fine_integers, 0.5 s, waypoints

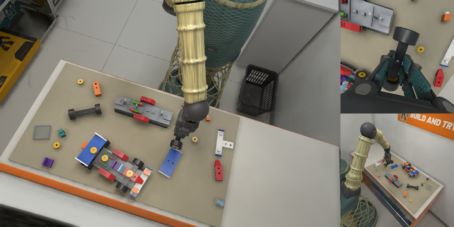R 657 -41 157, 0 -7 -100, 3 100 -7, 21. Base. Camera 1020 -96 1083, -42 -1 -91, -26 96 11
65696,-4063,15652,516,31390,-1122,2137,0,0,0

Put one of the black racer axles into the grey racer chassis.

56834,-14153,14506,366,31430,-267,42,3,0,1
